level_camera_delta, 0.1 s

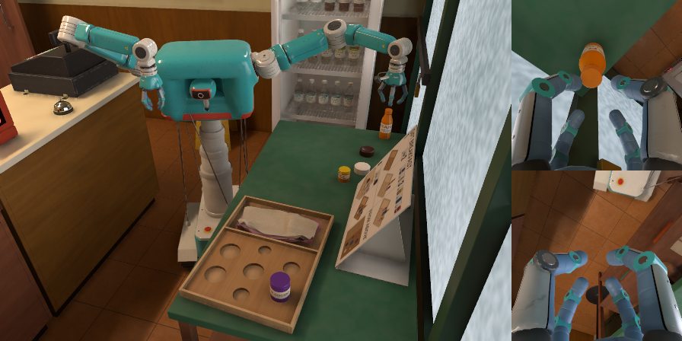R -407 620 1406, -1 100 0, 84 1 -54, 32, tips 0 -22 123, 23 0 123, 0 23 123, -23 0 123. L 537 673 1513, 1 100 1, -93 0 36, 46, tips 0 29 124, 30 0 123, 0 -30 123, -30 0 123. Base. Camera 841, -2 55 83, 100 3 0

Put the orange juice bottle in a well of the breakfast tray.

R500500500500500500501i500500501m500500500r499500500 L494518494500500501501i500500500m500500500r500500500 B500500500
